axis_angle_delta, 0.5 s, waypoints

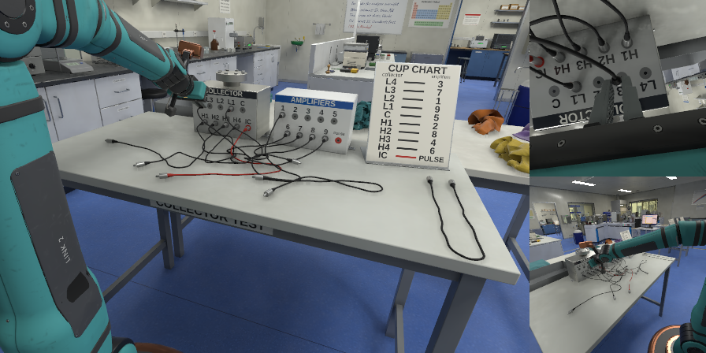R 752 123 128, 82 1 -57, -2 100 0, 12. Camera -182 -386 364, 86 26 -43, 30 -95 3

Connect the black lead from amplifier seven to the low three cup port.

position: 2.1 0.7 -1.0; rotation: 0.48 0.03 -0.88 0.6; gripper: 0.0
